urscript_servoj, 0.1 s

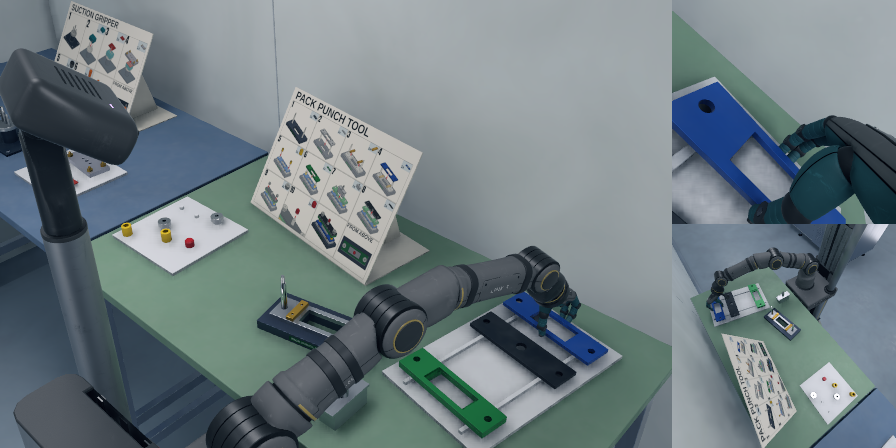R joints 11 60 -3 43 5 40 -5, 708 -120 30, 0 0 -100, 99 -17 0, 53, tips 13 7 105, 20 72 105, 5 72 105. Torso joints 496. Base. Camera -377 -582 1013, 60 57 -56, 69 -73 -1
servoj([0.1874, 1.0493, -0.0522, 0.7578, 0.0955, 0.6915, -0.0796])
rq_move(88)
set_thumb([0.013, 0.007, 0.105])
set_index([0.020, 0.072, 0.105])
set_middle([0.005, 0.072, 0.105])
set_torso([0.496])
set_base([0.000, 0.000, 0.0000])

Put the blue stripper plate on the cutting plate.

servoj([0.1762, 0.8796, -0.0416, 0.9364, 0.0941, 0.6836, -0.0996])
rq_move(135)
set_thumb([0.014, 0.029, 0.102])
set_index([0.019, 0.062, 0.105])
set_middle([0.005, 0.060, 0.103])
